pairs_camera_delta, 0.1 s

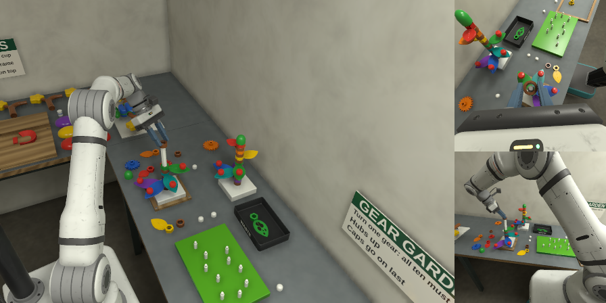R -238 -39 1266, 46 84 27, -53 51 -68, 29. Base. Camera 1037, 4 -78 -62

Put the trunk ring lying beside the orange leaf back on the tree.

position x=-1 y=+16 z=+12 rotation rx=+0.1 ry=-0.1 rz=+0.0 grip=-29 | base forward=+0 left=+0 turn_left=+0.0
